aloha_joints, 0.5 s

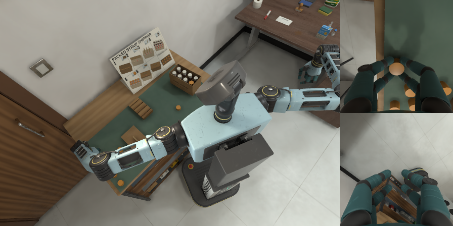R joints 77 125 -88 97 -84 80 -10, 188 -646 170, 0 0 -100, -95 32 0, 20, tips 19 -18 131, 19 18 131, -19 18 131, -19 -18 131. L joints 60 95 -97 68 -72 58 -94, 276 677 28, 0 0 -100, 49 -87 0, 11, tips 19 14 130, 19 -13 130, -19 -13 130, -19 13 130. Torso joints 779. Base. Camera -213 237 1148, 47 -7 -88, -36 -93 -12
[1.053, 1.666, -1.691, 1.186, -1.251, 1.010, -1.638, 0.10, 0.019, 0.014, 0.130, 0.019, -0.013, 0.130, -0.019, -0.013, 0.130, -0.019, 0.013, 0.130, 1.343, 2.185, -1.539, 1.690, -1.461, 1.404, -0.181, 0.18, 0.019, -0.018, 0.131, 0.019, 0.018, 0.131, -0.019, 0.018, 0.131, -0.019, -0.018, 0.131, 0.779, 0.000, 0.000, 0.000]

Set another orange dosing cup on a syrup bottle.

[1.144, 1.804, -1.587, 1.544, -1.453, 1.144, -1.348, 0.00, 0.019, 0.009, 0.128, 0.019, -0.004, 0.127, -0.019, -0.004, 0.127, -0.019, 0.005, 0.127, 1.343, 2.185, -1.535, 1.689, -1.460, 1.407, -0.181, 0.18, 0.019, -0.018, 0.131, 0.019, 0.018, 0.131, -0.019, 0.018, 0.131, -0.019, -0.018, 0.131, 0.777, 0.000, 0.000, 0.000]
